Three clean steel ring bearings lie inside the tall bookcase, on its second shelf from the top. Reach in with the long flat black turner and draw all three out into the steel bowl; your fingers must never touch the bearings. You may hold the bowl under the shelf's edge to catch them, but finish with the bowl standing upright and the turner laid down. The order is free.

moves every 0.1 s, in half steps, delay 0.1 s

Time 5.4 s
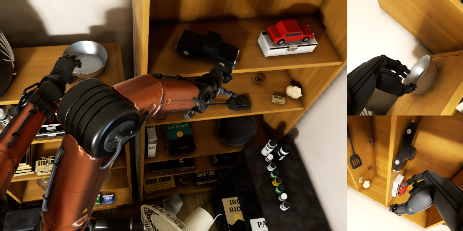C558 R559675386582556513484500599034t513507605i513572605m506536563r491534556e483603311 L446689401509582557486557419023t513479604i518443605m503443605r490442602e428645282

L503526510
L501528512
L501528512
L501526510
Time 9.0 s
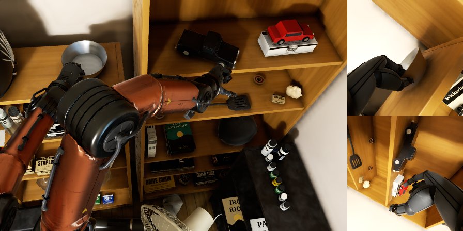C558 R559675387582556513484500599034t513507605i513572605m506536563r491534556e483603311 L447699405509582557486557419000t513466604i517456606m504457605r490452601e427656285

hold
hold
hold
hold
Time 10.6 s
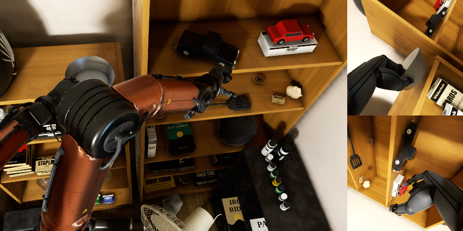C558 R559675386582556513484500599034t513507605i513572605m506536563r491534556e483603311 L451691377523582553455557431000t513466604i518456606m505457605r490452601e423625272

L518504396498528502500e482450462
L517504404496526500500e483460465
L513502426498522500500
L507502451498514500500
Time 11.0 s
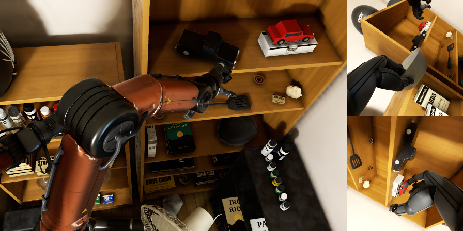C558 R559675386582556513484500599034t513507605i513572605m506536563r491534556e483603311 L454691356531583546443555440000t513466604i518456606m505457605r490452601e420616264

L504502474498508500500
hold
hold
hold
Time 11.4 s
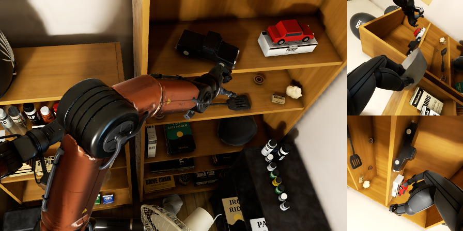C558 R559675387582556513484500599034t513507605i513572605m506536563r491534556e483603311 L455692353532583544440555441000t513466604i518456606m505457605r490452601e419615263

hold
R500502498 L500500498
R500506500e500508502 L500506498e502508500
R500514500e500516500 L500514500e502516500
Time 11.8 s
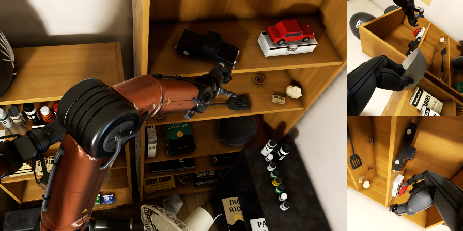C558 R559675387582556513484500599034t513507605i513572605m506536563r491534556e483603311 L455693353532583544440555441000t513466604i518456606m505457605r490452601e419616263

R500524500e500524500 L500522500e500524500
R502530498e500530498 L500528500e500530500
R500536498e500538500 L500536498m499511494r500503499e500538500
R500542498e500542502 L500542498e500542502
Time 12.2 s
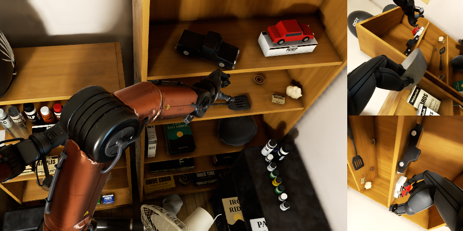C558 R559682386582556513484500599034t513507605i513572605m506536563r491534556e483610311 L455699353532584544440554441000t513466604i518456606m505457605r490452601e419622263

R498550500e501544506 L500548498e500546504
R500550500e501544506 L500550500e500546504
R500542500e500542500 L500542500m501509494e500542502
R500540500e500540500 L500540500e500542500
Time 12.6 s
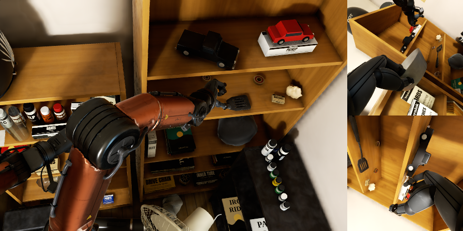C558 R559693387582556513484500599034t513507605i513572605m506536563r491534556e483619312 L455710353532584544440554441000t513466604i518456606m504457605r490453601e419632264

R500540498e500542500 L500540498e500542500
R500540498e500542500 L500540498t503469482m498512493e500542500
R500536498e500540498 L498536500e500540498
R500540500e500540498 L498540500e500542500
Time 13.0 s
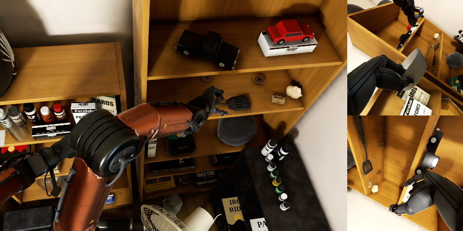C558 R559702386582556513484500599034t513507605i513572605m506536563r491534556e483629312 L455719353532584544440554441000t514466604i518457606m505457605r490453601e419641264

R500542500e500542500 L500542498e500542500
R500540498e500542500 L500540498m500510494e500542500
R498540500e500540500 L500540500e500542500
R500540498e500540500 L500540500m501509495e500540500
